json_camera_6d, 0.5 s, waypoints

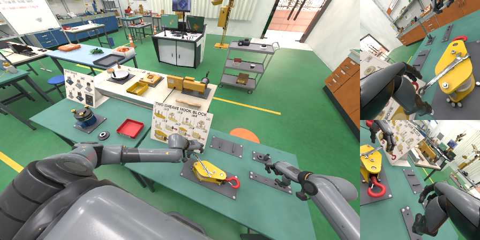R 465 282 602, -1 68 74, -21 -72 66, 14, tips 17 25 108, 26 68 109, 6 43 75, -13 40 67. L 91 210 752, 6 67 74, -90 36 -25, 71, tips 17 -5 124, 27 -90 125, 6 -95 125, -13 -40 66. Base. Camera 1577, 0 -68 -73
{"right": {"position": [0.465, 0.282, 0.602], "rotation": [-0.978, 0.150, -0.147, -0.210, -0.722, 0.659], "gripper": 0.014, "thumb": [0.017, 0.025, 0.108], "index": [0.026, 0.068, 0.109], "middle": [0.006, 0.043, 0.075], "ring": [-0.013, 0.040, 0.067]}, "left": {"position": [0.091, 0.210, 0.752], "rotation": [0.439, 0.650, -0.620, -0.896, 0.364, -0.252], "gripper": 0.071, "thumb": [0.017, -0.005, 0.124], "index": [0.027, -0.090, 0.125], "middle": [0.006, -0.095, 0.125], "ring": [-0.013, -0.040, 0.066]}, "base": [0.000, 0.000, 0.000]}

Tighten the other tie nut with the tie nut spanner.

{"right": {"position": [0.465, 0.282, 0.602], "rotation": [-0.978, 0.150, -0.147, -0.210, -0.722, 0.659], "gripper": 0.015, "thumb": [0.017, 0.024, 0.108], "index": [0.026, 0.068, 0.109], "middle": [0.006, 0.043, 0.074], "ring": [-0.013, 0.040, 0.067]}, "left": {"position": [0.091, 0.212, 0.756], "rotation": [0.436, 0.651, -0.621, -0.898, 0.361, -0.251], "gripper": 0.034, "thumb": [0.017, -0.021, 0.124], "index": [0.026, -0.072, 0.125], "middle": [0.006, -0.072, 0.125], "ring": [-0.013, -0.040, 0.066]}, "base": [0.000, 0.000, 0.000]}
